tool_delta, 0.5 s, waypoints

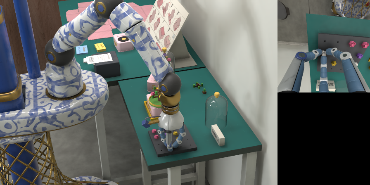R 59 1022 1290, 0 100 1, 22 -1 97, 13, tips 0 -15 147, 13 7 147, -12 7 147. Base. Camera 1053, -3 53 85, 100 5 0

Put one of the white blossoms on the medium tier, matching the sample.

R500502488500500501487t500503498i495497497m505497496 B500500500
